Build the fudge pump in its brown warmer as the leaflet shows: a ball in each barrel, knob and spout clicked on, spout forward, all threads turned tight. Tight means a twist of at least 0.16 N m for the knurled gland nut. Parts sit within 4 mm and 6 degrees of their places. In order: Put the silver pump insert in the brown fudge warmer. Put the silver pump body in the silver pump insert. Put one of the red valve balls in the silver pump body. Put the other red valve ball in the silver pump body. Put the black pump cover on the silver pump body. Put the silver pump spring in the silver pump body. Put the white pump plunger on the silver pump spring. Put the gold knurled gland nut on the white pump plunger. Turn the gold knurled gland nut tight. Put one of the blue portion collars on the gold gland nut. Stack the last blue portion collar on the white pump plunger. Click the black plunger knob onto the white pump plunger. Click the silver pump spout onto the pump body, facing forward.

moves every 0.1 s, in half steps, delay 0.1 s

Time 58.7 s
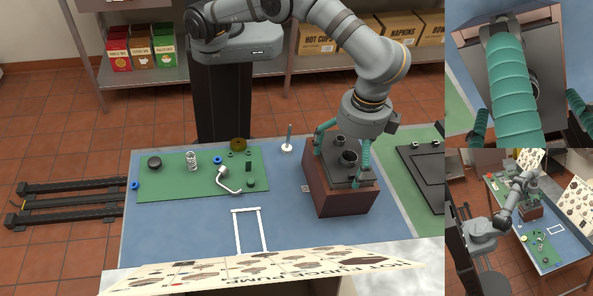C549 R571665380502600501417502444128e529579421

hold
R498470500
R490442502500502500460
R464438509500506500460
R433452518500512502460
R411470522500516502460
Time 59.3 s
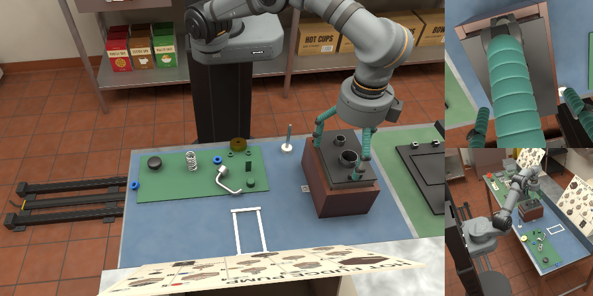C549 R568655381502600500416502446122e526573423

R403490523502518500460
R399504525502518500460
R401510523502518502460
R401516525502518502461
R401522523502518500500e429486528
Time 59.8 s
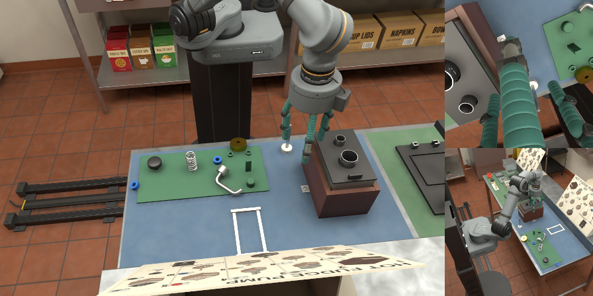C549 R542653387501600500408501460078e505563431

R403524523502518500500e433494526
R403526523502518502500
R405526523500518502500
R405526523500518502500
R401526523502518500500
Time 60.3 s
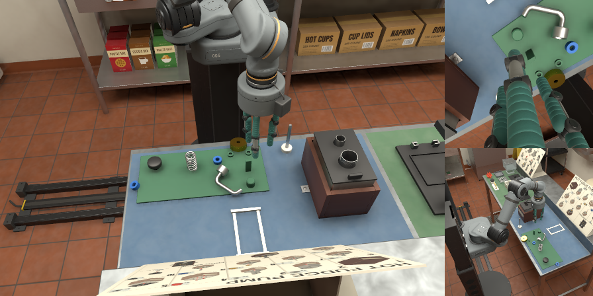C549 R515659393501600500403501477048e488559439

R403524523502516500500
R403524523500516502500
R403526523500518502500
R405526523500518500500
R409524522500516500500
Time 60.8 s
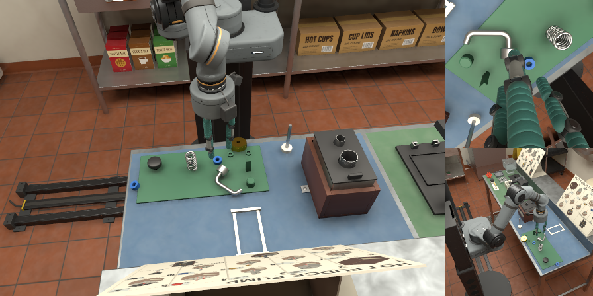C549 R489667399500600500400500493048e473558444

R425518518500514502500
R450512513500510502500
R476508505
hold
R500500500
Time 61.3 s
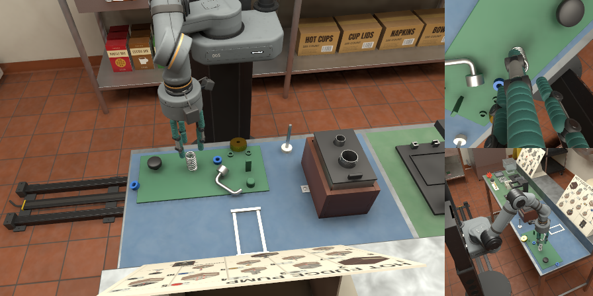C549 R472671403500600499400500504048e464558447

hold
R500500500500502500500
R500508500500508500500
R500518500502514500500
R500530502502514500500
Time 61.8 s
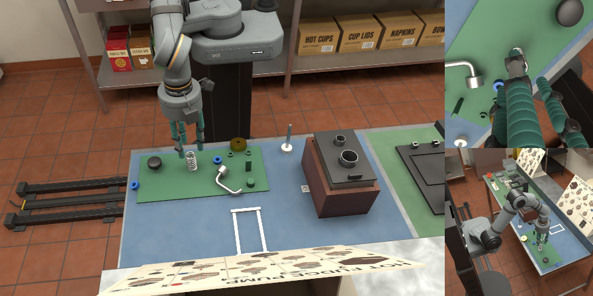C549 R472672403500600499400500506048e464558446

R500536500500510500500
R500538502e500526488
R500532500
R500518500
hold
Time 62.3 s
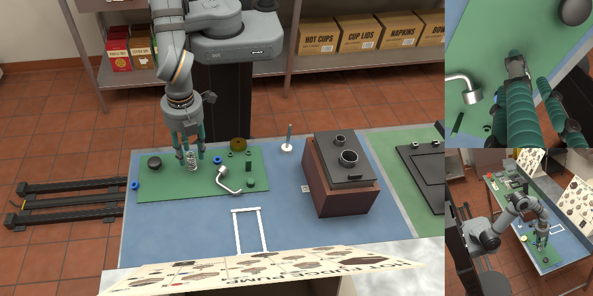C549 R472681403500600501401500514048e465564442

R500500502500502500500
R500500502500502500474
hold
hold
hold
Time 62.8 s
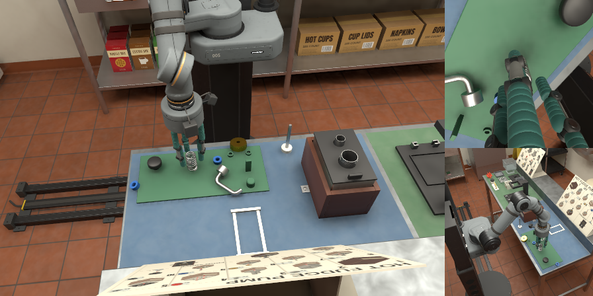C549 R472682403500600500401500514043e465564442

hold
hold
hold
hold
R500500500500500500490
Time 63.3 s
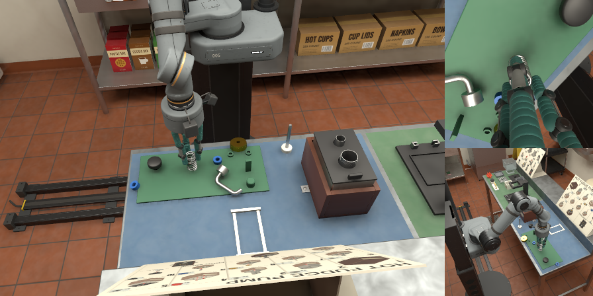C549 R472682403500600500401500514029e465564442

hold
hold
hold
hold
R510472496
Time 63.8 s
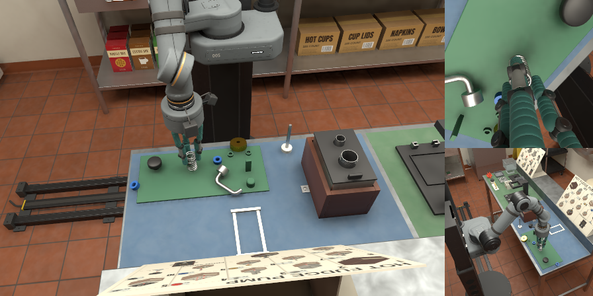C549 R472682403500600500401500514029e465564442

R524444493
R548434487500502500500
R571436482500504500500
R585444476500506502500
R593454476502506500500
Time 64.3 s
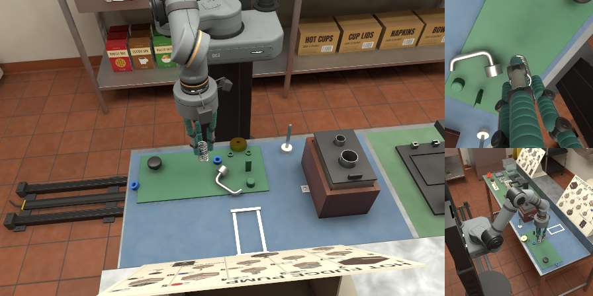C549 R484667400500600499401500516029e469558446

R595458477502506500500
R595460475500506500500
R595462475500504500500
R597462475500504500500
R597462477500506500500
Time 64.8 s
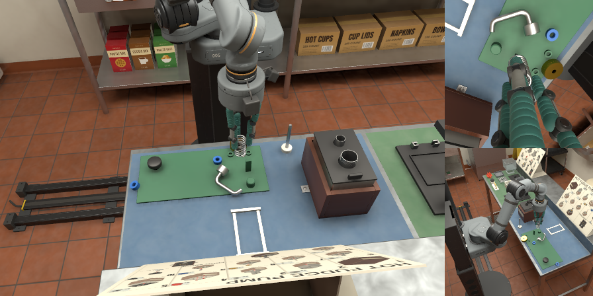C549 R509655394499600500402499521029e483557441

R595464475498506500500
R595462475498506498500
R595462475500506498500e559518472
R595462477500506500500e563524472
R593464476e569520472
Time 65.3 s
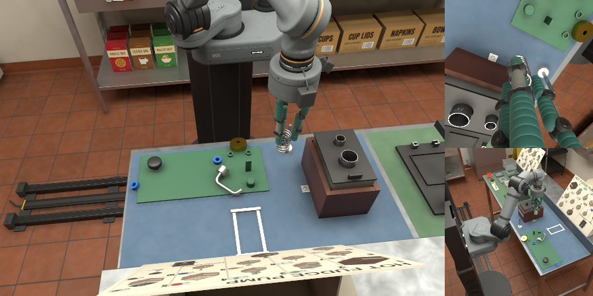C549 R536645387500600501404500527029e499559434

R595464475498504500500
R597466473498506500500
R597476473500506500500
R593490474498504500500
R577500478498504500500
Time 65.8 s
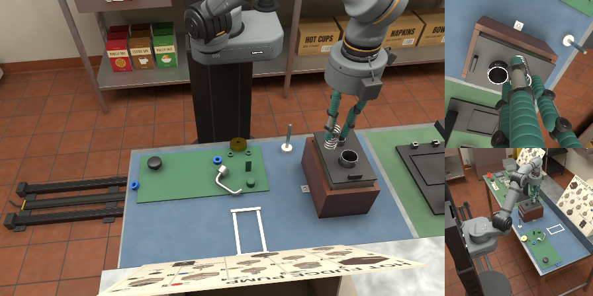C549 R562636381500600501405499532029e520566426

R554504485
R526504491
hold
hold
R500500500
